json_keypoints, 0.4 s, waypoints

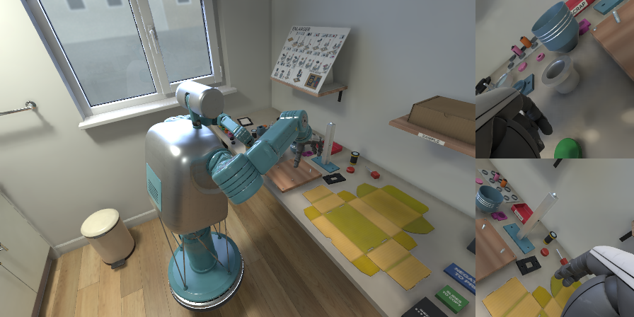R 382 -385 1042, 0 0 -100, 100 0 0, 96, tips 15 -12 123, 21 106 124, 4 106 125. L 504 33 780, 0 0 -100, -100 -9 0, 25, tips 16 -19 106, 16 -75 108, 7 -43 74. Base. Camera -210 -804 1541, 46 69 -57, 79 -60 -9
{"right": {"points": [381.7, -385.0, 1162.2, 323.7, -385.0, 1042.2, 439.7, -385.0, 1042.2], "thumb": [15.0, -12.0, 123.1], "index": [21.2, 105.6, 124.3], "middle": [4.1, 106.3, 125.3]}, "left": {"points": [503.6, 33.1, 900.4, 481.1, 31.4, 780.4, 526.3, 35.3, 780.4], "thumb": [16.2, -18.5, 106.4], "index": [16.2, -74.9, 108.0], "middle": [6.6, -43.0, 73.6]}, "base": [0.0, 0.0, 0.000]}

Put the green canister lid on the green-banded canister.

{"right": {"points": [381.7, -385.0, 1162.0, 323.7, -384.9, 1042.0, 439.7, -384.9, 1042.0]}, "left": {"points": [504.7, 34.0, 886.1, 482.1, 32.0, 766.1, 527.6, 36.4, 766.1], "thumb": [16.1, -19.0, 106.4], "index": [16.1, -75.0, 108.0], "middle": [6.6, -43.3, 73.4]}, "base": [0.3, 0.1, 0.000]}
